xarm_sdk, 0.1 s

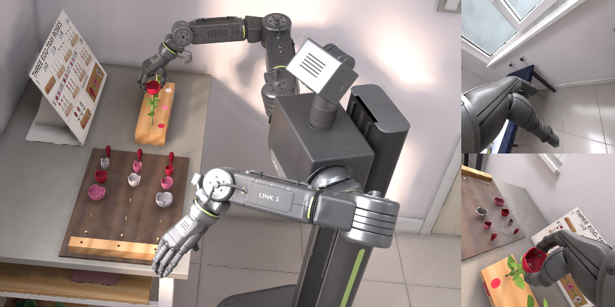R 361 -553 201, 0 1 -100, 99 11 0, 40, tips 13 12 104, 20 64 105, 5 65 105, -8 35 49, -18 35 44. L 483 272 353, 0 0 -100, -94 -34 0, 81, tips 13 10 103, 18 -89 104, 3 -90 105, -11 -90 102, -24 -88 86. Base. Camera 726 1116 1402, -28 -71 -65, -95 29 10
right.set_servo_cartesian([361.3, -553.4, 201.4, 180.0, -0.4, 96.6])
right.set_gripper_position(418)
right.move_thumb(12.7, 12.3, 104.4)
right.move_index(19.9, 64.4, 105.4)
right.move_middle(5.4, 64.6, 104.9)
right.move_ring(-7.9, 34.8, 48.6)
right.move_little(-18.1, 34.7, 43.7)
left.set_servo_cartesian([483.4, 271.9, 352.6, 179.9, 0.0, -70.3])
left.set_gripper_position(850)
left.move_thumb(12.7, 10.4, 103.3)
left.move_index(17.7, -89.0, 104.2)
left.move_middle(3.3, -89.5, 105.2)
left.move_ring(-10.5, -90.1, 102.1)
left.move_little(-23.7, -87.9, 85.7)
base.move(0.0, 0.0, 0.0)

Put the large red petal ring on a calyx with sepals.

right.set_servo_cartesian([361.5, -553.8, 190.4, 180.0, -0.4, 96.6])
right.set_gripper_position(266)
right.move_thumb(13.4, 19.8, 103.6)
right.move_index(19.3, 60.2, 104.6)
right.move_middle(5.3, 61.8, 104.3)
right.move_ring(-8.0, 34.4, 48.8)
right.move_little(-17.8, 34.3, 43.8)
left.set_servo_cartesian([483.4, 271.8, 352.6, 179.9, 0.0, -70.3])
base.move(0.0, -0.1, 0.0)
